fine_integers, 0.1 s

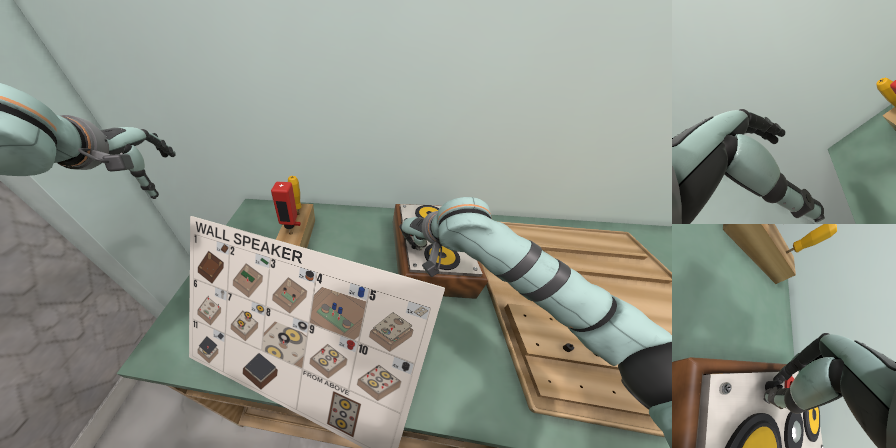R 623 -101 98, 29 -23 -93, 71 70 5, 3, tips 13 28 105, 13 49 106, 5 37 56. L 540 397 317, 34 6 -94, -92 -18 -35, 81, tips 13 8 104, 18 -86 105, 3 -87 105. Base. Head 9 29. Camera 205 15 524, 73 13 -67, 15 -99 -3
62336,-10136,9782,10776,25607,-1389,256,1335,2792,10501,1308,4914,10624,517,3703,5588,53953,39681,31727,-21985,18146,-3318,8060,1294,829,10375,1798,-8644,10480,339,-8674,10501,0,0,0,1518,4997

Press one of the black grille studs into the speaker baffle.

62345,-10145,9786,10778,25606,-1385,453,1335,2592,10501,1316,4962,10608,511,3704,5579,53958,39659,31732,-21981,18145,-3310,8060,1298,830,10375,1794,-8662,10475,346,-8621,10478,2,15,-1,1514,4999
